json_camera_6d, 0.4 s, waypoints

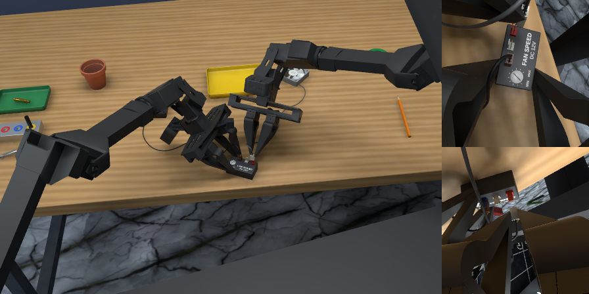R 68 7 978, -26 97 0, 92 24 -32, 7. L 26 34 1009, 58 71 39, -42 67 -61, 34. Camera 1567, -5 -69 -72
{"right": {"position": [0.068, 0.007, 0.978], "rotation": [0.305, 0.082, 0.949, 0.917, 0.242, -0.316], "gripper": 0.007}, "left": {"position": [0.026, 0.034, 1.009], "rotation": [0.699, -0.197, -0.688, -0.415, 0.671, -0.614], "gripper": 0.034}}

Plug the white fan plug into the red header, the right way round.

{"right": {"position": [0.068, 0.006, 0.980], "rotation": [0.302, 0.081, 0.950, 0.917, 0.246, -0.313], "gripper": 0.000}, "left": {"position": [0.026, 0.034, 1.009], "rotation": [0.699, -0.198, -0.688, -0.415, 0.671, -0.615], "gripper": 0.024}}
